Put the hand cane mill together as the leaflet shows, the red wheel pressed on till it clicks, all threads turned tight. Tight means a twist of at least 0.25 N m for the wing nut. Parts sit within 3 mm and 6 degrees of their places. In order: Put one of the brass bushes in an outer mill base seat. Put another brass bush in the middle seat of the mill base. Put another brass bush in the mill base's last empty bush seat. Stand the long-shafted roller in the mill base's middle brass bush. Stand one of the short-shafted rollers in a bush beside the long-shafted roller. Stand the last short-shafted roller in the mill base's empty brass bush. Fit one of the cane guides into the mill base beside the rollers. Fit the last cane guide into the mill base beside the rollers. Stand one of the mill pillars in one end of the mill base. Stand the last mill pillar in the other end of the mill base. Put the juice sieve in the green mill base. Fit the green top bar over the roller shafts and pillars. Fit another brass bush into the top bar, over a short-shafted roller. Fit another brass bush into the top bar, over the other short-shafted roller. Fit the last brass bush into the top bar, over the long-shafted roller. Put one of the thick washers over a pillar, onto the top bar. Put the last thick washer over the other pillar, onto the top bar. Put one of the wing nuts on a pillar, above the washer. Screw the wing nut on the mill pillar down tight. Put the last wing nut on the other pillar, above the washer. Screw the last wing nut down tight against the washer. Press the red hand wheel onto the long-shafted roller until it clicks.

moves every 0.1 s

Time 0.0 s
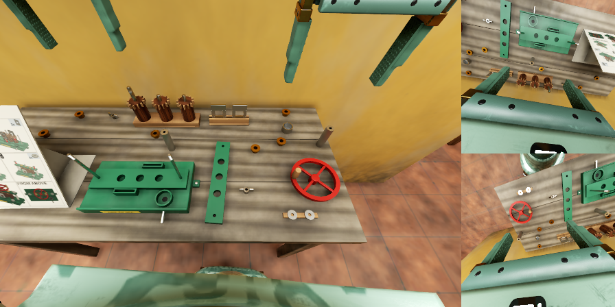C555 R535536309500600500400500506110e599492279 L439536332500600500400500507110e387497284

L500499499
R500497499 L500496499e501493497
R500490498e500493499 L500490498e502484494
R500481497501500500500e499487498 L500481498501500500500e503476493
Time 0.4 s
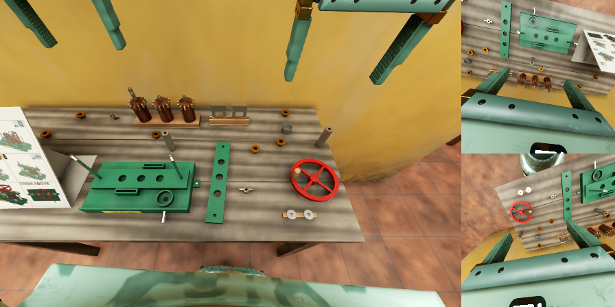C555 R535536310501600500400501507110e599493280 L439535333500600500400500507110e388497283

R500475498e498481496 L500475498e504473493
R500472499e497478495 L500472498e505472494
R500476500e497479496 L500475499e505475496
R500480500e498480496 L500479501e504478497
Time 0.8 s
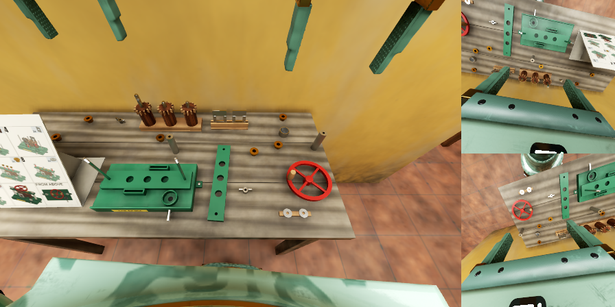C555 R535534313500600501400500507110e598493282 L439533336500600501400500507110e390494284

R500482500e498481497 L500482501e503479498
R500482500e498481498 L500482500e503479498
R500486500e499483499 L500487500e502481499
R500494501500500500500 L500495500499500500500
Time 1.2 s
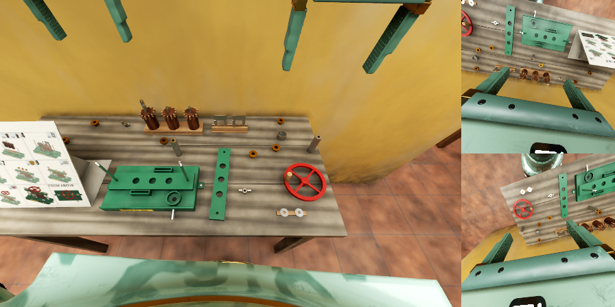C555 R535536316500600500400500506110e598494284 L439536340500600500400500507110e391495287

L500499501
L500500501500500500500
hold
R500498498500500500500
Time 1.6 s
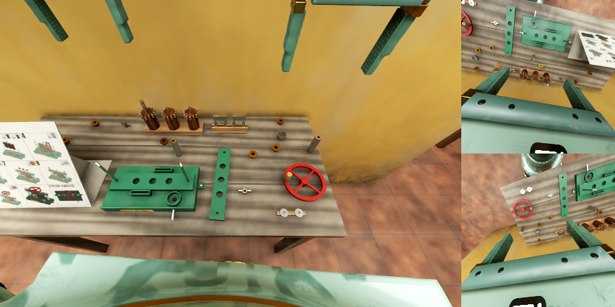C555 R535536317500600500400500507110e598494284 L439536340500600500400500507110e391494286

hold
hold
R498501499499501502500
R495503498498503505500e502503501
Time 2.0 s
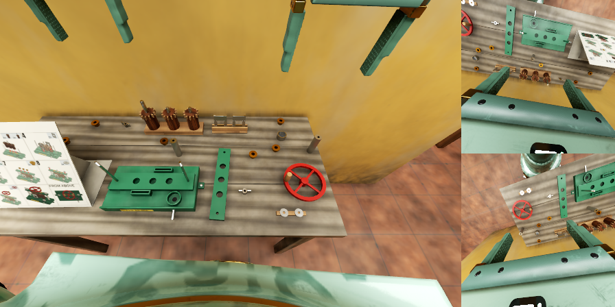C555 R534537316498600499400498508110e598494284 L439536340500600500400500507110e391494286

R492504496496505507500e504504500
R489505495495506509500e505506501
R486506495493509512500e507509501
R483505494491511514500e508510501
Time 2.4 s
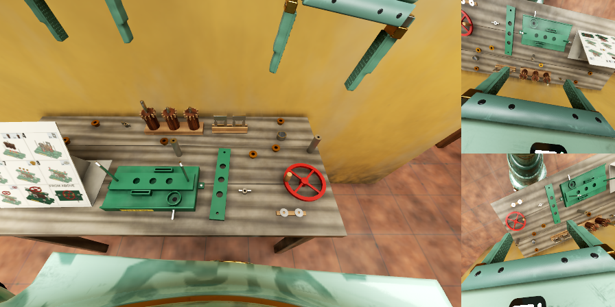C555 R530539315486599493402487517110e600497284 L439536340500600500400500507110e391494286

R480504492489514517500e509512501
R476501491486517519500e511513500
R474497492483520521500e512516500
R472493495480523522500e513518500
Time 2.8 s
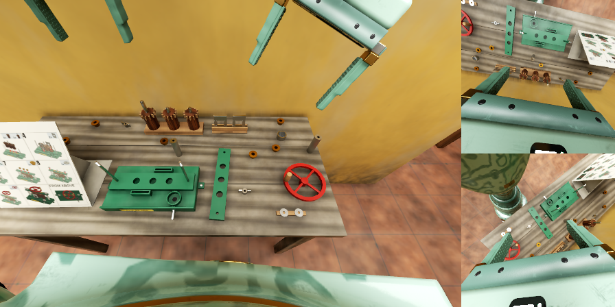C555 R518539312452585480420467550110e604502285 L439536340500600500400500507110e391494286

R472487498475526524500e513518499
R473481502471529525500e515520497
R477476509466532525500e514521497
R482472519461534525500e515523496
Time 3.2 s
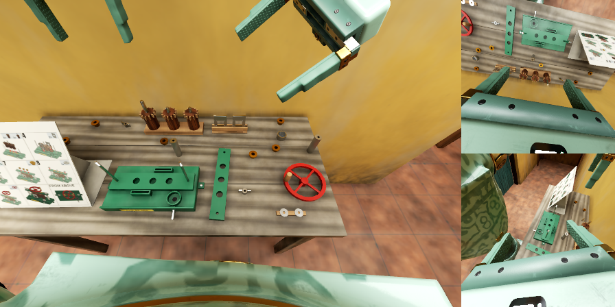C555 R507531314417551478463478590110e610510284 L439536340500600500400500507110e391494286

R489471530456535526500e515524495
R499473540451537526500e516523492
R511479550447537526500e517522489
R522489558444537527500
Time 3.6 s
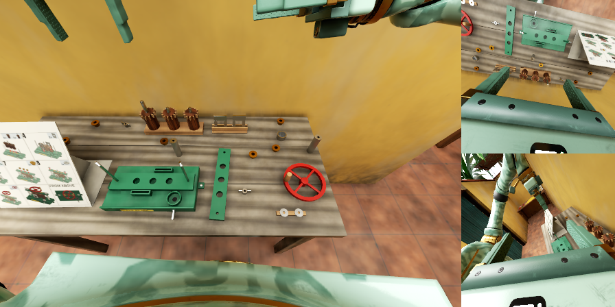C555 R509521333401508508511545588110e616519281 L439536340500600500400500507110e391494286

R534503563441537528500
R545519563439537528500
R553536559438537528500
R560554550438537528500
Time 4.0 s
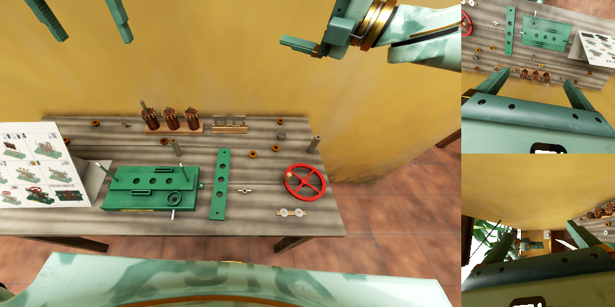C555 R528531359419501559506600508110e622528276 L439536340500600500400500507110e391494286

R564569536439537528500
R565580520441538527500
R563586503443538524500
R557583487448535518500e509512484
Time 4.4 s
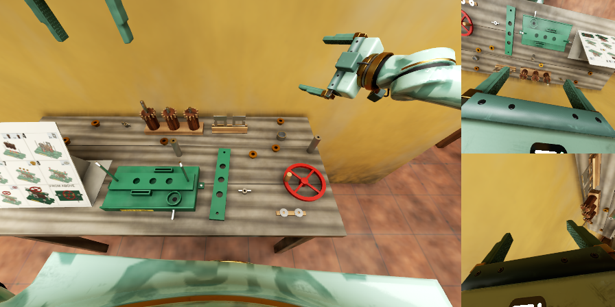C555 R555565366452538579454566441110e627535268 L439536340500600500400500507110e391494286

R549572476456531511500e507511486
R541560469463526504500e506508488
R535549465468522500500e504505491
R531542461470519499500e504505491
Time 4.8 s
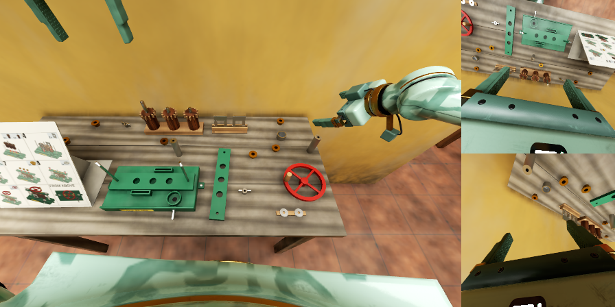C555 R572590353475574562427528438110e629539263 L439536340500600500400500507110e391494286

R527535458472516498500e503505492
R523530458475513497500e502504494
R519523460478510497500e502503494
R516518463480508497500e503503493
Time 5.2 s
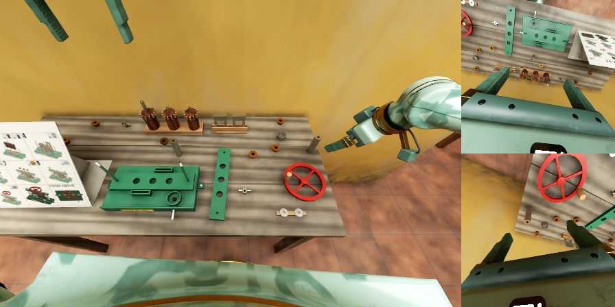C555 R582602335487592536416509446110e631541259 L439536340500600500400500507110e391494286

R513513467483507497500e502502495
R510510471486506497500e501501497
R509507476488504497500e501501497
R507504482491503498500e501502497
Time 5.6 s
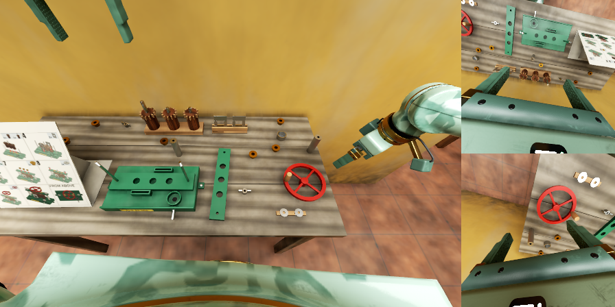C555 R586607324492598517412502452110e632542257 L439536340500600500400500507110e391494286

R504503488494502499500
R502501493
R501500497498500500500
hold
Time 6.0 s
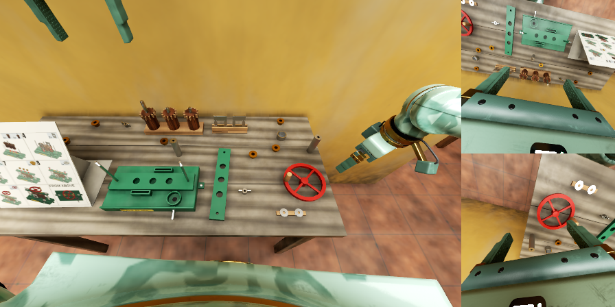C555 R587607321493599513412499453110e632542256 L439536340500600500400500507110e391494286

hold
B501501501
B504506510
B509514525
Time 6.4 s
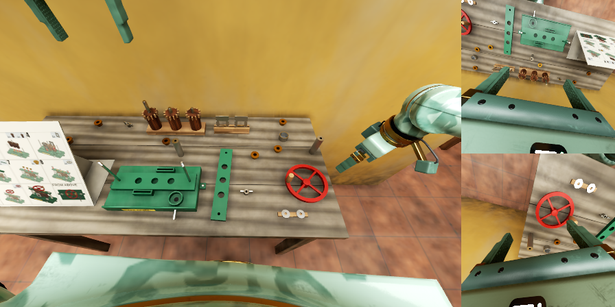C555 R586607321492599513412499453110e632542255 L439535340500600500400500507110e392494288

B514524541
R496499502500500499500 B518531553
B520536560
B521537562
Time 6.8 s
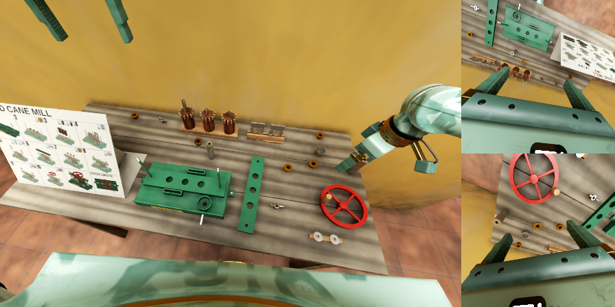C555 R587607321493599513412500453110e635542251 L439536340500600500400500507110e395494287

B520535559
B518530551
B514523539
B508514524
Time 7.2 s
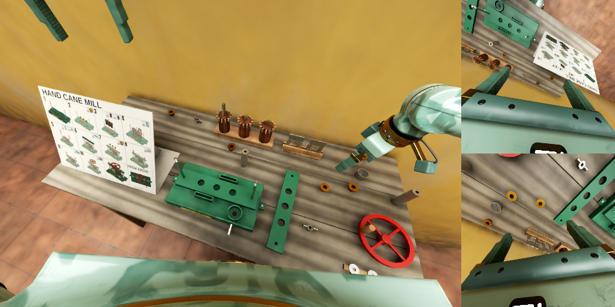C555 R587607321493599513412500453110e634542254 L439536340501600500400501507110e394494286

hold
hold
hold
hold
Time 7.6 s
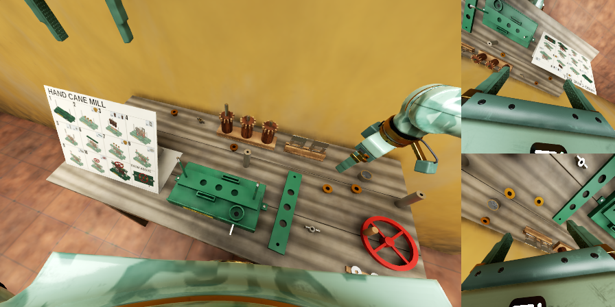C555 R587607321493599513412500453110e631542257 L439536340500600500400500507110e391494287

hold
hold
hold
hold
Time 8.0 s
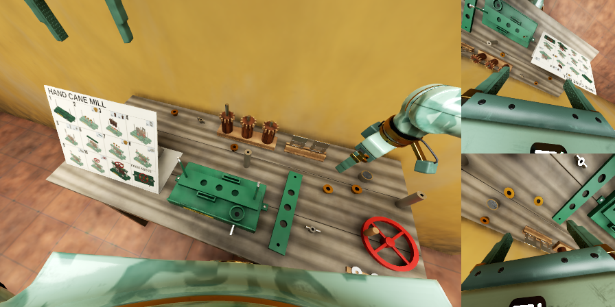C555 R587607321493599513412500453110e632542256 L439536340500600500400500507110e391494287

hold
hold
R506506499499500500460 L492506501501500500500
R513514497498501499460 L484514503502500500500
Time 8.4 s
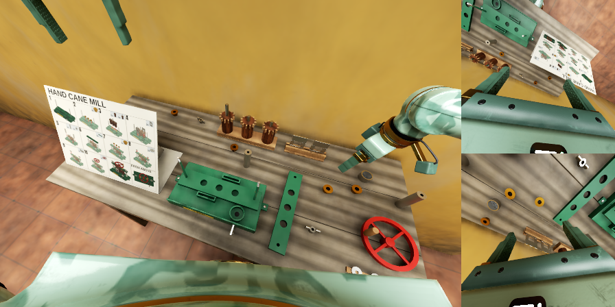C555 R589609321493599512412499453080e632542256 L437538340500600501400500507110e390495286

R521525496497501498460 L473525506503500500500
R528533495496501498482 L465532508504500500500
R532537494495501497500 L461536509504500500500
R532537494495502497500 L460535509504500500500
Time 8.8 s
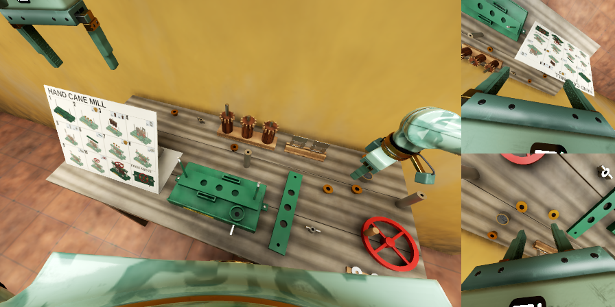C555 R601624319497600505411500455052e632546255 L422552344501600506400500507110e380506283

R531538494496502497500 L460535509504500500500
R528538495496501498500 L461535509504500500500
R521534496497501498500 L463534508504499500500
R512529497 L467530507504499500500
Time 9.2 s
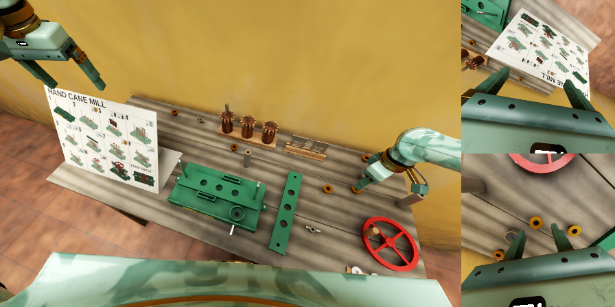C555 R611639318500600500410500457052e631551256 L406567348501599512400501506110e372518278

R505520498 L476521505503500500500
R502512499 L485513503502500500500
R500506500500500500500 L493506501
R500503500 L498501500501500501500
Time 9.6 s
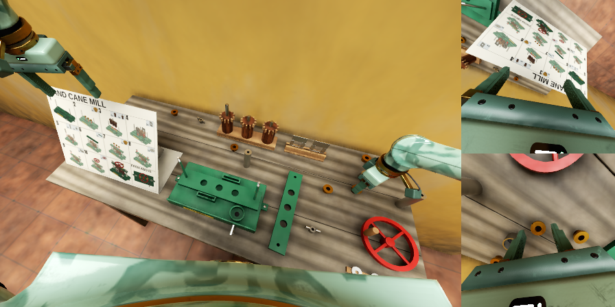C555 R612645317500600500410500457052e629553257 L400572350501599515400500506110e370522275

R500501500 L500499500
hold
hold
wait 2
R499504501500500500494
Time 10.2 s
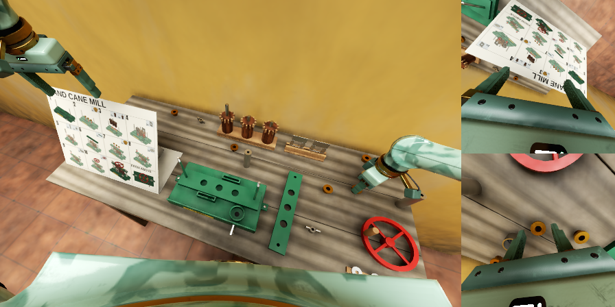C555 R612645318500600500410500457048e629554258 L400572350501599515400500506110e370522275

R498510503
R499512502
R500509501
R500505500
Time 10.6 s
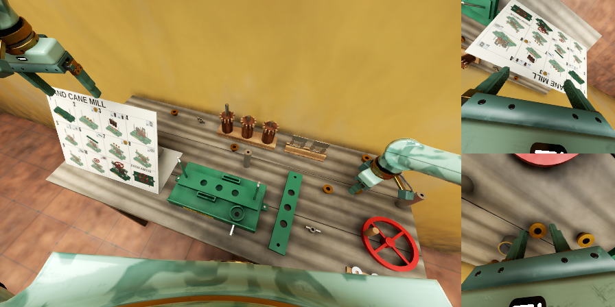C555 R612649318500600500410500457046e628556259 L400572350501599515400500506110e370522275

hold
hold
R500499500500500500460
R500499500500500500460
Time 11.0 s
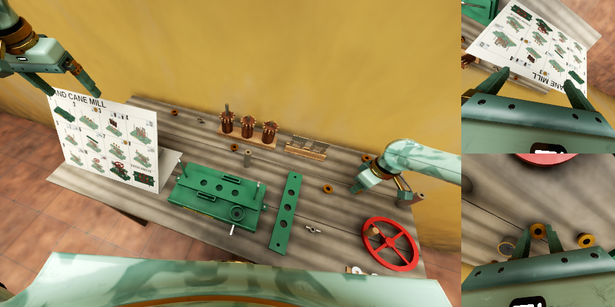C555 R612650318500600500410500457031e628556260 L400572350501599515400500506110e370522275

R500499499500500500469
hold
R500498500
R499489501
R495479502
